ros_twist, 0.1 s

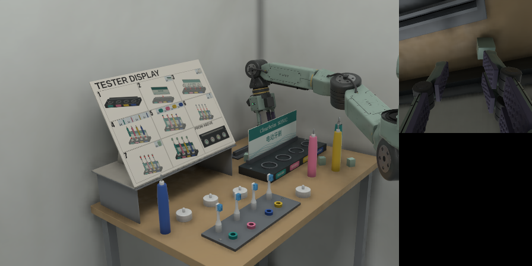R 792 -237 918, -25 7 -97, -25 -97 -1, 39. Base. Camera -83 1053 1442, 66 -69 -31, -73 -68 -4

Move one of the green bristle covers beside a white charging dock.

twist: {linear: {x: -0.005, y: -0.060, z: -0.029}, angular: {x: 0.00, y: 0.05, z: 0.06}}
gripper: {position: 0.039}
cmd_vel: {linear: {x: 0.000, y: 0.000}, angular: {z: 0.00}}
